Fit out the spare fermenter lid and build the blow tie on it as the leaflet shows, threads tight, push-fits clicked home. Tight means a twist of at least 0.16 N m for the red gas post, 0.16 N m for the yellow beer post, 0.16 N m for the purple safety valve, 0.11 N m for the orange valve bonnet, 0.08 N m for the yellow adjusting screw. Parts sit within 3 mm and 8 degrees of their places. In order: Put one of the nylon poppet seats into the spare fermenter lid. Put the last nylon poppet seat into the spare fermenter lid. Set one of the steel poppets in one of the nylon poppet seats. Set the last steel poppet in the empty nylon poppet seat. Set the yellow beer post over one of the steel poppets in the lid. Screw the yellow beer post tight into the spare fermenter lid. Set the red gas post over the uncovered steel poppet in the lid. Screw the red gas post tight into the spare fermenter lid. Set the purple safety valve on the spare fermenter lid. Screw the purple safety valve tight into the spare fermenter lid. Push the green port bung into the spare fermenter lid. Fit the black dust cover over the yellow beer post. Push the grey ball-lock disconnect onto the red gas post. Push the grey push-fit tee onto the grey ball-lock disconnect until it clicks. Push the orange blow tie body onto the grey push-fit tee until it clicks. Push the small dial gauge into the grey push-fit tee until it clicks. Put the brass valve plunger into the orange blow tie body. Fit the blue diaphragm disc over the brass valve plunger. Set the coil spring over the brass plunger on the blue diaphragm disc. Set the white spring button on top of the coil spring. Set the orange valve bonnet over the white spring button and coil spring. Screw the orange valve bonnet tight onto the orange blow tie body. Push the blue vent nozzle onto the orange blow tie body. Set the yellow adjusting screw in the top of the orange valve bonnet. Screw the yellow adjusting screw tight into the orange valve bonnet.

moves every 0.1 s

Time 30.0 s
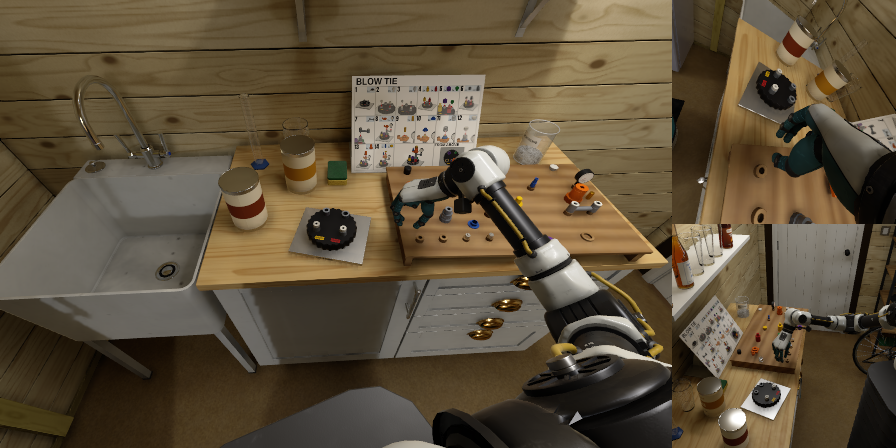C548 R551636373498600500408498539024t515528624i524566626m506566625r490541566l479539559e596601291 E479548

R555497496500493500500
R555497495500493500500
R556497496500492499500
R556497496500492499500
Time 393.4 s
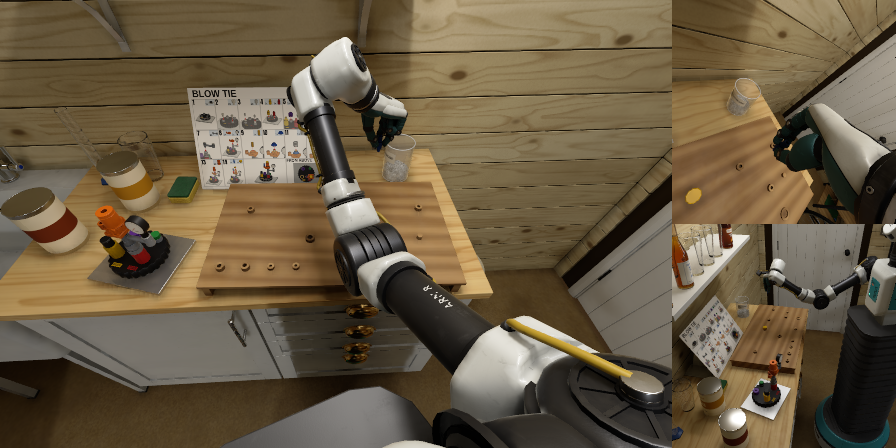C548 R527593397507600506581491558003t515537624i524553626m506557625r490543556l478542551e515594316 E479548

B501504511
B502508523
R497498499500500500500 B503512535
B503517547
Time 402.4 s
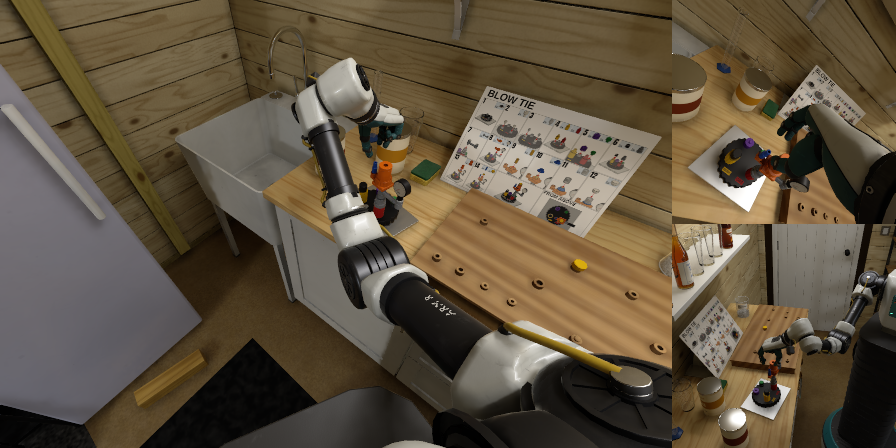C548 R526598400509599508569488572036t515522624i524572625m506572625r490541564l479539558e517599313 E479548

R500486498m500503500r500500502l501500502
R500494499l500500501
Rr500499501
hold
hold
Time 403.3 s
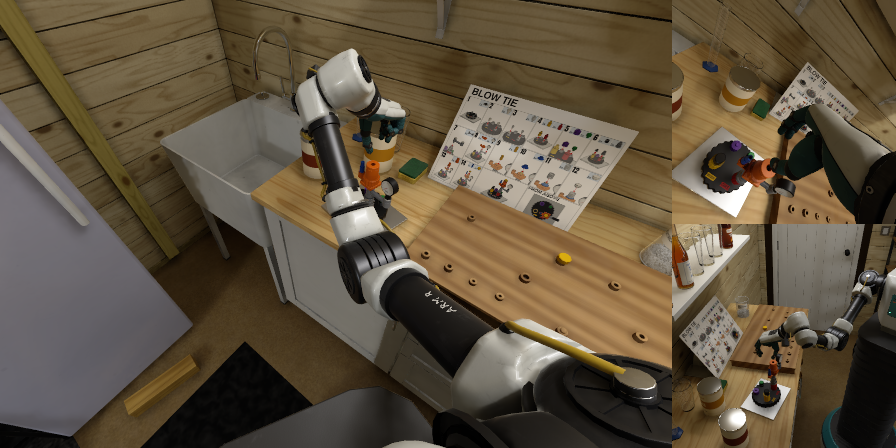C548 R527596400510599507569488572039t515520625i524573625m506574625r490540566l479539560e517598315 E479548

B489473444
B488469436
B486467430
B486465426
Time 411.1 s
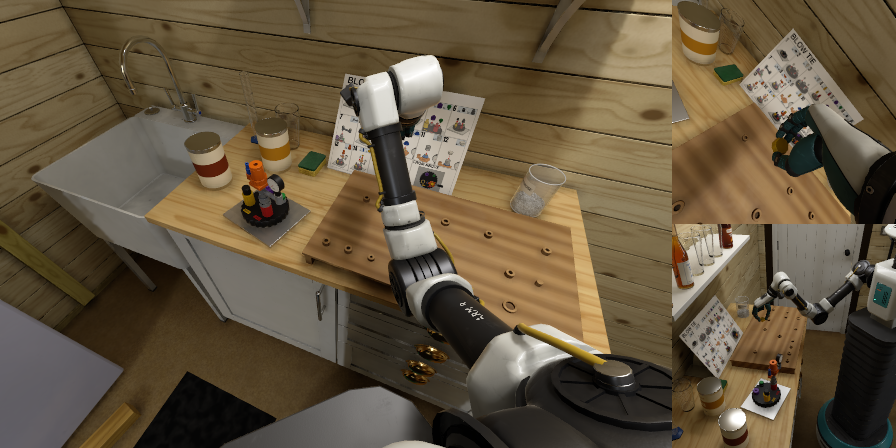C548 R532598392500600500507500600021t515529624i524565625m506565625r490542556l478542551e541606312 E479548

B499523574
B499522571
B499521566
B500517555
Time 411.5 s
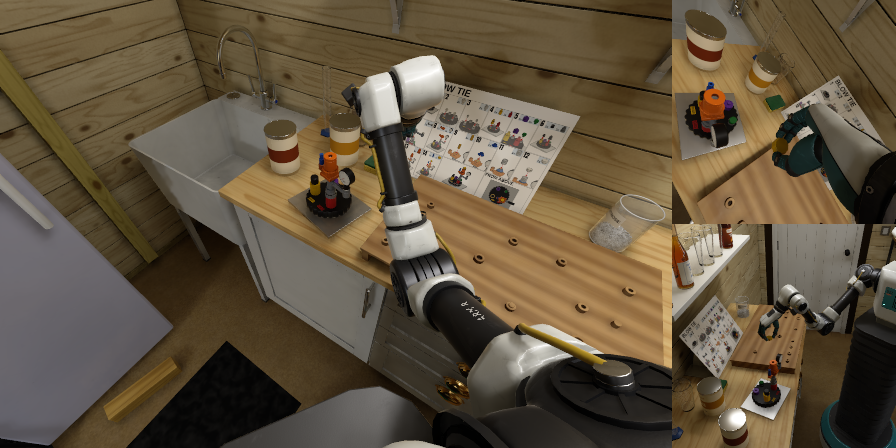C548 R532598392500600500507500600021t515529624i524565625m506565625r490542556l478542551e541606312 E479548

B500514545
B500509530
B500505515
hold
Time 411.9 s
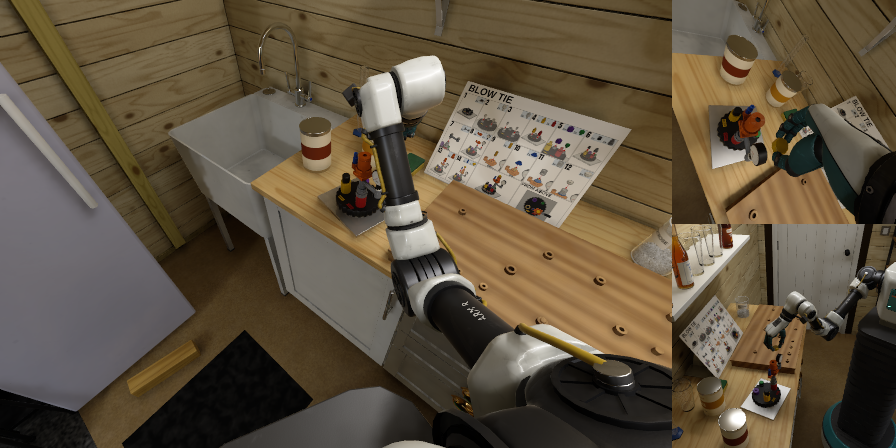C548 R533598393500600500507500600021t515529624i524565625m506565625r490542556l478542551e540606313 E479548

hold
hold
hold
hold
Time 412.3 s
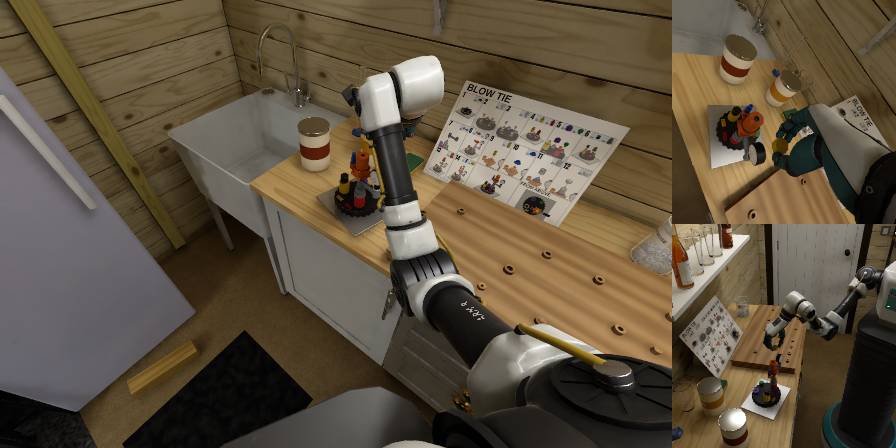C548 R532598392500600500507500600021t515529624i524565625m506565625r490542556l478542551e538606313 E479548

R493496503500496500500
R489493508501492500500
R484490514501487501500
R480489518501483501500
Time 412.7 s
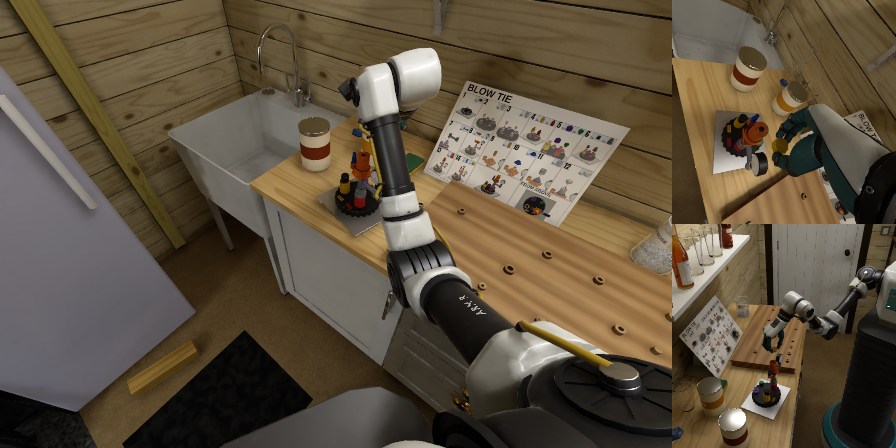C548 R527596397499600501494499600021t515529624i524565625m506565625r490542556l478542551e537603315 E479548

R480488518501481501500
R483491514501483501500
R487499510501489500500
R491506507501495500500
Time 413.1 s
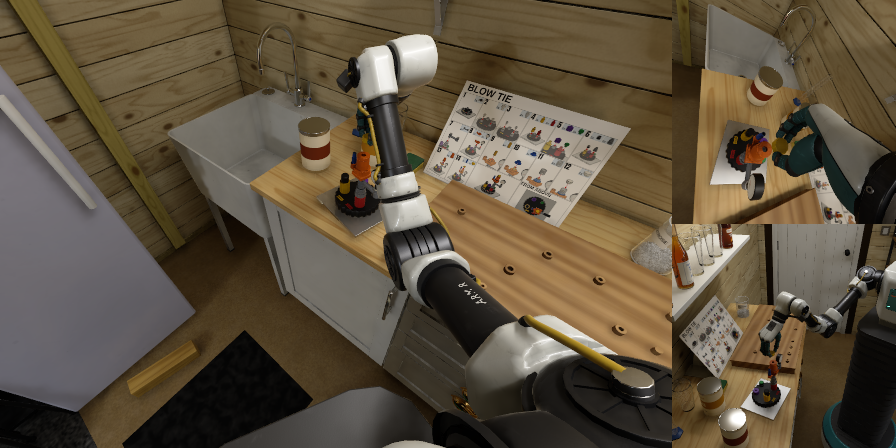C548 R521595403499600501474499596021t515529624i524565625m506565625r490542556l478542551e535597319 E479548

R494506503
hold
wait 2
R500498498
hold
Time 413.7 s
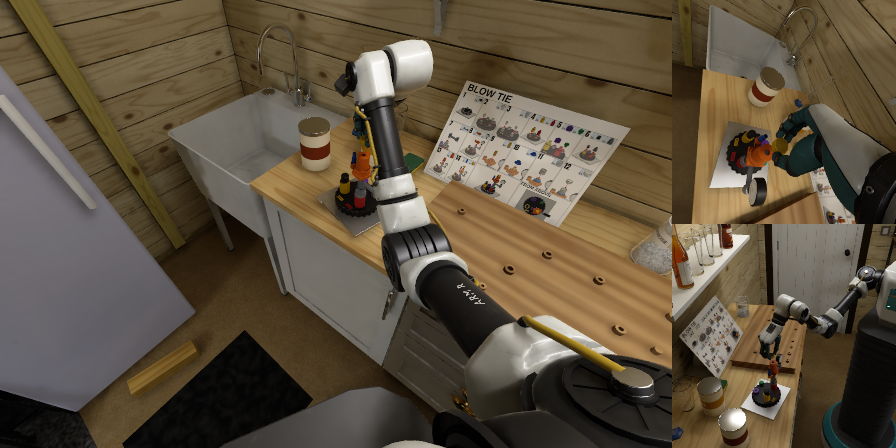C548 R520596404499600501473498596021t515529624i524565625m506565625r490542556l478542551e534598319 E479548

hold
R498503495
R497508492
R497511493
R498509496
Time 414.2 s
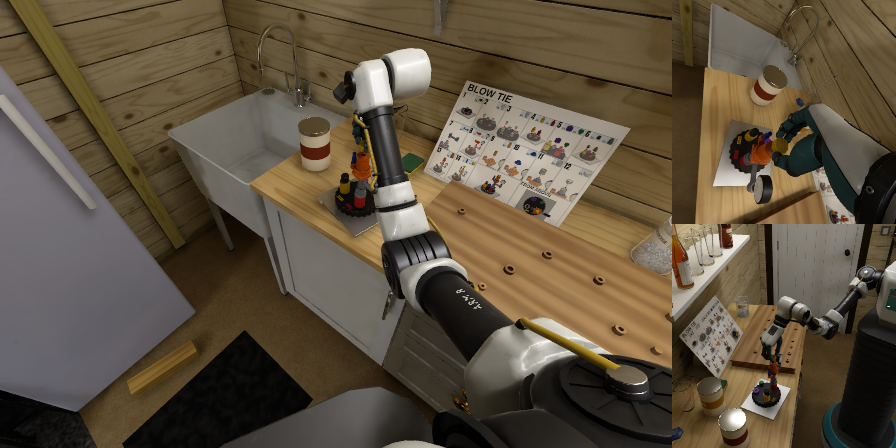C548 R520599402499600501473498596021t515529624i524565625m506565625r490542556l478542551e534600317 E479548

R499505498
hold
R500500499
R500501499
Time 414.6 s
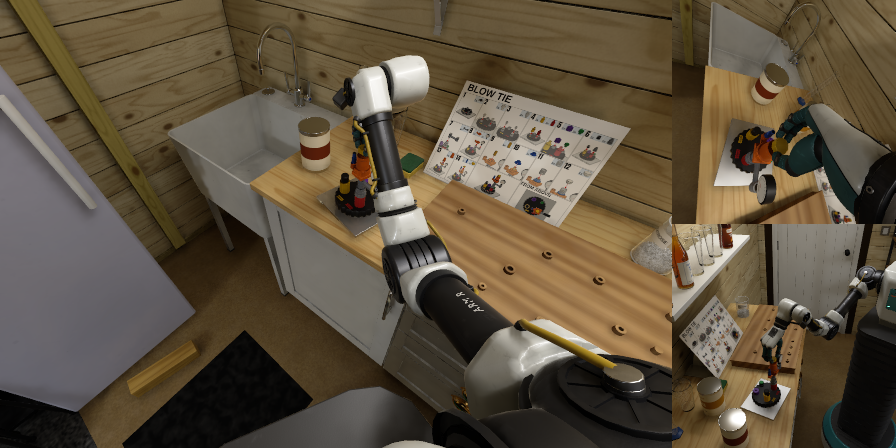C548 R520601402498600502473498596021t515529624i524565625m506565625r490542556l478542551e535602316 E479548

hold
R499500498
R499499498
hold
Rt500513497m499492497r500501500
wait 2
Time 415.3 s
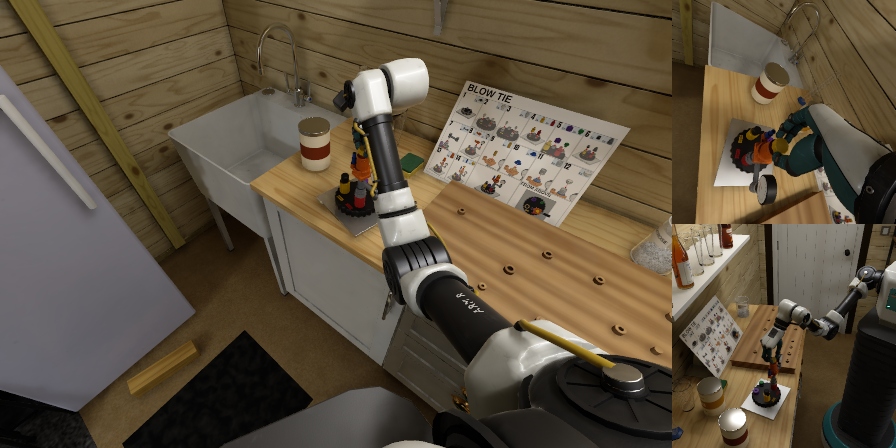C548 R520602402499600502473498596021t515529624i524564625m506565625r490543556l478542551e535602316 E479548

R499499499499499499500
R499499499498503498500
R499500499499523499500
R499500499500544500500
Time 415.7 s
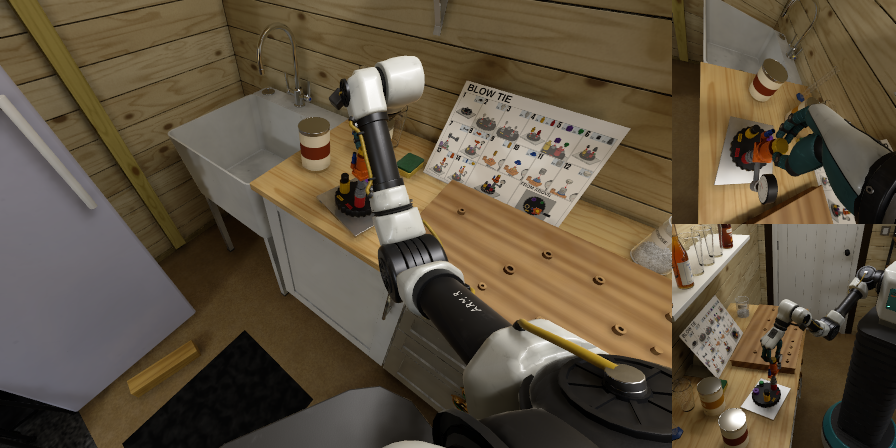C548 R519602403500600500484500599021t515529624i524564625m505565625r490543556l478542551e531601316 E479548

R499500498500556500500
R499500498500559499500
R499500499500559499500
R499500499500558499500
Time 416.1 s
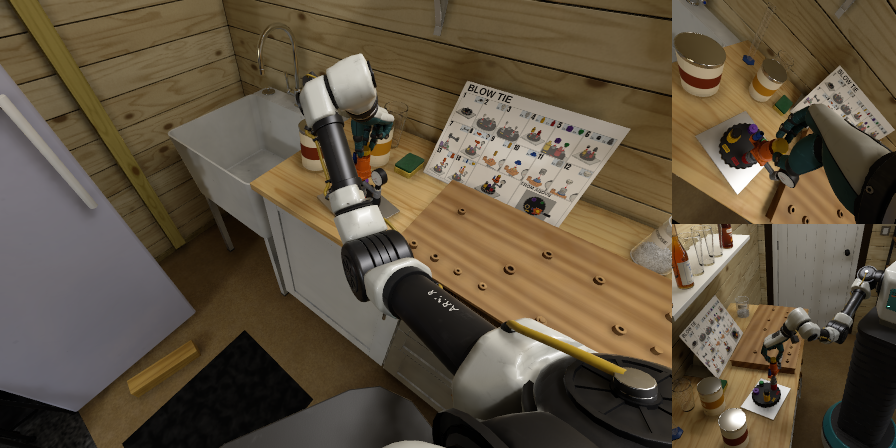C548 R520602403499600500560500580021t515529624i524564625m505565625r490543556l478542551e517596316 E479548

R500499498500553499500
R500499498500547499500
R500499498500538500500
R500499497500523500500
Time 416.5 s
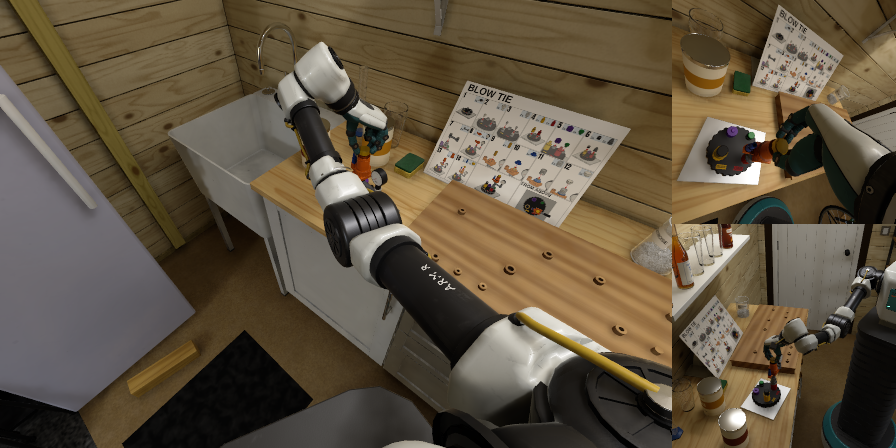C548 R520602403500600500597500526021t514529624i524564625m505565625r490543556l478542551e512580322 E479548

hold
hold
R499499498500499500500t501512497m500494498
R499499498500495500500t500506499i500497499m500497499
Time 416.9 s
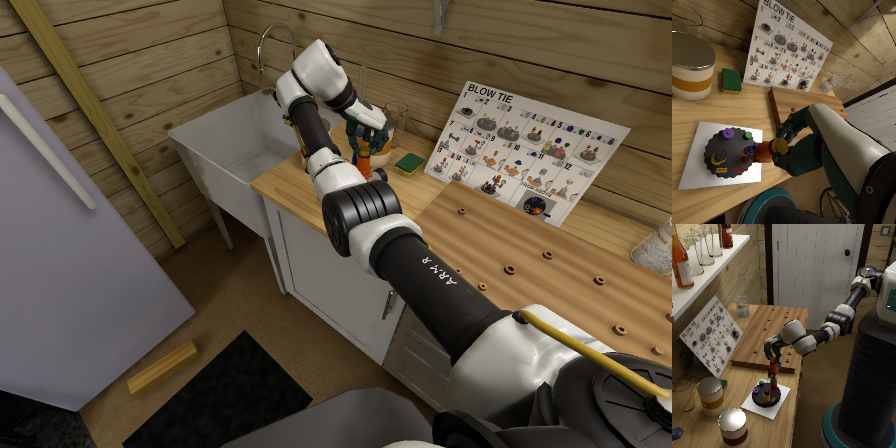C548 R520602402500600500598500519021t515529624i524564625m506565625r490543556l478542551e511578322 E479548

R499499498500482500500t500499500i500501500m500501500
R500498498500467500500t500497500i500503500m500503500
R500498498500456500500t499496500i500504500m500505500
R500497499500450500500t499494500i500505500m500506500r500499502l500499501
